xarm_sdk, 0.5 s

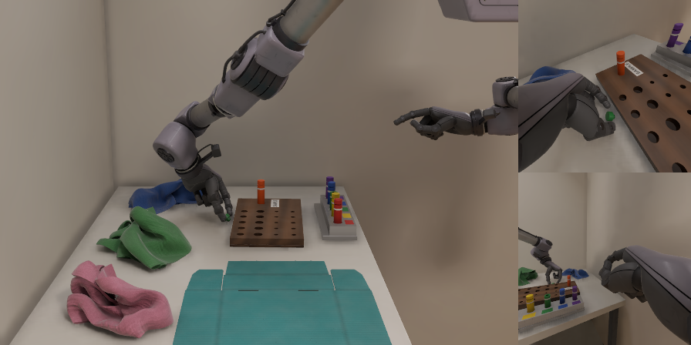R 532 39 175, -15 77 -63, 64 56 53, 0, tips 32 78 94, 26 110 122, 5 40 64, -11 38 59, -27 36 54. L 448 497 19, -15 -37 -92, -98 17 9, 15, tips 15 -25 124, 22 -68 126, 5 -43 74, -11 -40 66, -27 -38 59. Base. Camera -1130 428 533, 97 -1 -25, -1 -100 0
right.set_servo_cartesian([532.5, 39.2, 174.6, 139.8, -35.1, 157.0])
right.set_gripper_position(0)
right.move_thumb(32.3, 77.7, 94.1)
right.move_index(26.4, 109.8, 121.6)
right.move_middle(5.0, 40.0, 63.9)
right.move_ring(-11.3, 37.9, 59.0)
right.move_little(-26.9, 36.4, 54.2)
left.set_servo_cartesian([448.3, 497.4, 18.6, 174.3, -23.0, -97.6])
left.set_gripper_position(133)
left.move_thumb(14.9, -25.4, 124.4)
left.move_index(22.3, -67.6, 125.5)
left.move_middle(5.0, -43.3, 74.3)
left.move_ring(-11.3, -40.0, 65.9)
left.move_little(-27.1, -37.9, 59.3)
base.move(0.0, 0.0, 0.0)

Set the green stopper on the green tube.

right.set_servo_cartesian([532.3, 39.0, 174.5, 139.8, -35.1, 157.0])
right.move_thumb(32.2, 77.7, 94.1)
right.move_index(26.4, 109.7, 121.4)
right.move_middle(5.0, 40.0, 63.8)
right.move_ring(-10.9, 37.4, 59.1)
right.move_little(-26.7, 36.5, 54.2)
left.set_servo_cartesian([447.6, 496.3, 14.8, 174.2, -22.9, -97.6])
left.set_gripper_position(21)
left.move_thumb(15.0, -34.0, 124.4)
left.move_index(21.9, -58.1, 125.6)
left.move_middle(5.0, -43.3, 74.4)
left.move_ring(-11.5, -40.1, 65.5)
left.move_little(-27.2, -37.6, 59.1)
